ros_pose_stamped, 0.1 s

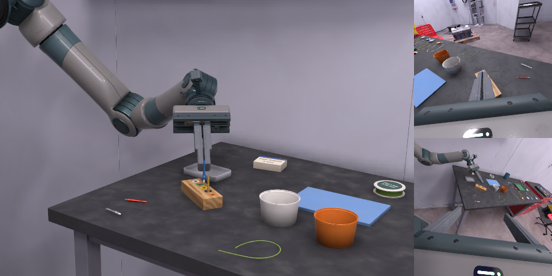R 501 -302 277, 52 67 -53, 86 -44 27, 128. L 764 150 74, 57 -68 -46, -77 -64 0, 3. Camera 1570 -933 519, -57 77 -28, 80 60 1
right_pose: {position: {x: 0.5010, y: -0.3022, z: 0.2771}, orientation: {x: -0.711, y: -0.511, z: -0.463, w: 0.139}}
right_gripper: {position: 0.1280}
left_pose: {position: {x: 0.7640, y: 0.1503, z: 0.0744}, orientation: {x: 0.775, y: -0.363, z: 0.469, w: 0.218}}
left_gripper: {position: 0.0028}

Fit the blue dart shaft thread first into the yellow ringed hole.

left_pose: {position: {x: 0.7640, y: 0.1493, z: 0.0653}, orientation: {x: 0.773, y: -0.362, z: 0.473, w: 0.219}}
left_gripper: {position: 0.0000}
